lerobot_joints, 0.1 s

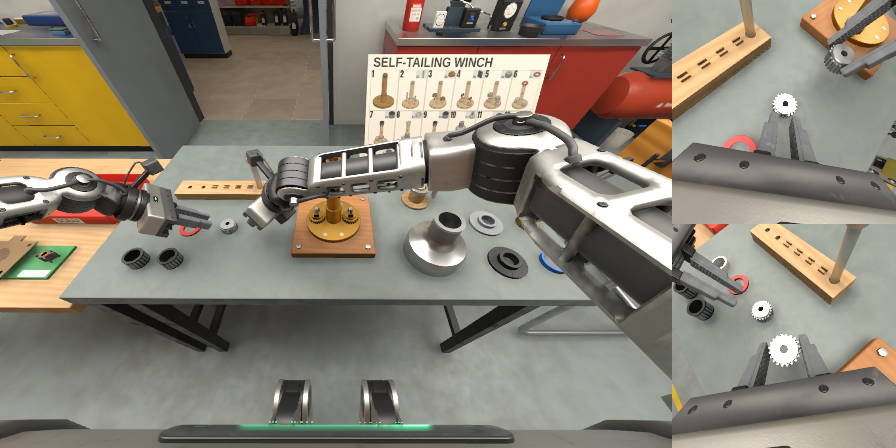R joints 84 1 -105 81 -117 38 36, 474 181 73, 33 55 -76, 86 -51 0, 41. L joints 93 74 -119 95 -51 37 -65, 468 318 58, 34 -55 -76, -85 -53 0, 17. Torso joints 377. Base. Head 0 50. Camera 117 0 466, 64 0 -77, 0 -100 0
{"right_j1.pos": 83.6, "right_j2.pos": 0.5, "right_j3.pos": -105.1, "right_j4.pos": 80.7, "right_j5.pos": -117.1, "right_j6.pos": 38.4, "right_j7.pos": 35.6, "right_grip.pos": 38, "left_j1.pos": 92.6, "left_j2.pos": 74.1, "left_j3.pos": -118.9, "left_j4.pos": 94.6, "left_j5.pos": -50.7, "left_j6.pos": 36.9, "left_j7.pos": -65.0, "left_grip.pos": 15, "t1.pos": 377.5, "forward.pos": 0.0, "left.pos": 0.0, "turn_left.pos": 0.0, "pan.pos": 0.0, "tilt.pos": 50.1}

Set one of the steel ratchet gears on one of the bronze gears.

{"right_j1.pos": 86.5, "right_j2.pos": 9.3, "right_j3.pos": -105.6, "right_j4.pos": 94.9, "right_j5.pos": -121.6, "right_j6.pos": 40.7, "right_j7.pos": 42.2, "right_grip.pos": 28, "left_j1.pos": 92.4, "left_j2.pos": 74.0, "left_j3.pos": -118.9, "left_j4.pos": 94.5, "left_j5.pos": -50.6, "left_j6.pos": 36.8, "left_j7.pos": -65.1, "left_grip.pos": 15, "t1.pos": 378.4, "forward.pos": 0.0, "left.pos": 0.0, "turn_left.pos": 0.0, "pan.pos": 0.0, "tilt.pos": 50.0}
